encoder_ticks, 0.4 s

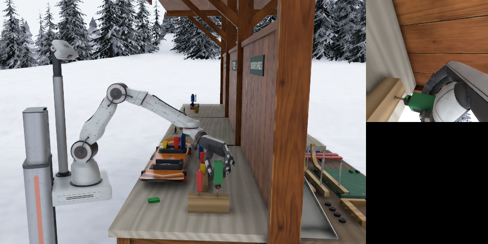R joints 20 26 94 -88 45 27, 653 -411 180, -26 -70 -66, 93 -36 1, 36, tips 11 35 176, 30 91 177, 6 93 178, -17 95 173, -38 95 155. Torso joints 451. Base. Camera 46 -1780 677, 30 94 -17, 95 -30 0
2280,2343,3120,1049,2558,2359,36,11,35,176,30,91,177,6,93,178,-17,95,173,-38,95,155,451,0,0,2048

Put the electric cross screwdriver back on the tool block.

2280,2353,3130,1023,2552,2394,21,13,65,168,29,76,173,6,85,175,-17,89,172,-38,93,155,451,0,0,2048
